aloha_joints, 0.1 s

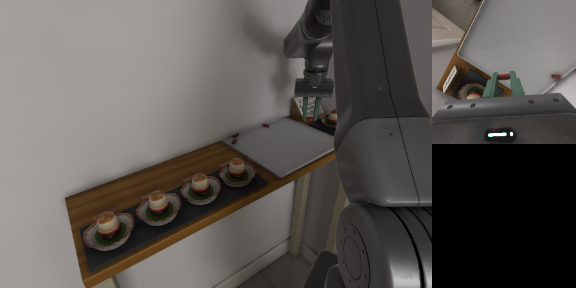R joints 56 52 61 0 67 11, 355 -553 75, 0 0 -100, 92 39 0, 23. Torso joints 482. Base. Camera 104 265 443, 54 -68 -49, -80 -60 -6
[0.974, 0.910, 1.060, -0.003, 1.173, 0.193, 0.21, 0.482, 0.000, 0.000, 0.000]

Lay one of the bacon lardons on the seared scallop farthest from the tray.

[0.923, 0.819, 1.140, -0.003, 1.187, 0.191, 0.20, 0.482, 0.000, 0.000, 0.000]
